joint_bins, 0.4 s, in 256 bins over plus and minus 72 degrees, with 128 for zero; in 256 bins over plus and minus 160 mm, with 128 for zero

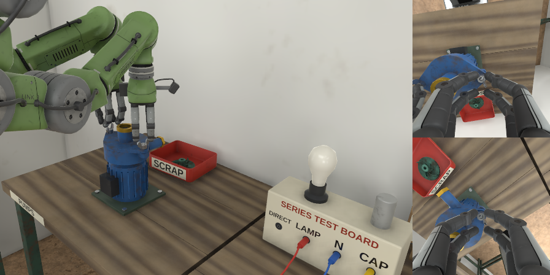R joints -19 -29 90 51 121 146 -90, 441 -73 211, 0 0 -100, -64 -77 0, 10, tips 19 -13 147, 18 13 147, -18 12 146, -18 -13 146. L joints -19 -27 90 49 58 -145 -24, 447 71 212, 0 0 -100, 19 98 0, 9, tips 18 13 146, 18 -13 147, -18 -12 146, -18 13 146. Torso joints 814. Base. Camera -141 -732 576, 73 57 -39, 63 -78 4

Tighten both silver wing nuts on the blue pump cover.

128 128 122 130 133 122 75 12 128 131 128 128 125 128 128 126 128 128 129 128 128 127 126 126 121 137 179 13 128 127 128 128 130 128 128 129 128 128 127 128 130 128 128 128
